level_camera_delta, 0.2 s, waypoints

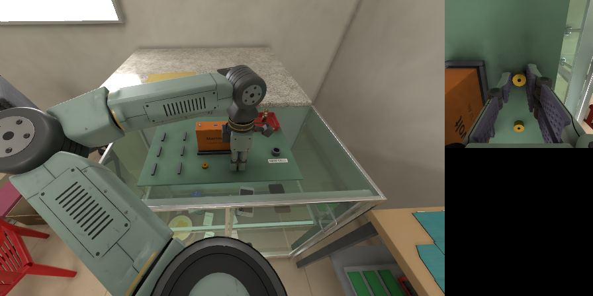R 46 405 324, 0 100 0, 4 0 -100, 22. Base. Head -3 47. Camera 433, 0 73 69, 100 0 0

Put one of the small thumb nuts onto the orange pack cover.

R500500500500500500494 E500499
